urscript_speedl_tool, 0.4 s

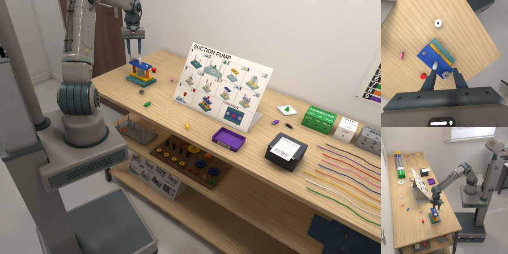R -254 578 1348, -1 100 -1, -96 -1 -28, 42. Base. Camera 751, 4 62 79, 100 -7 0

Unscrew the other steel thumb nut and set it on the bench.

speedl(in_tool([-0.079, 0.008, 0.010, -0.02, 0.00, 1.11]), a=5)
rq_move(158)
set_base([0.000, 0.000, 0.000])
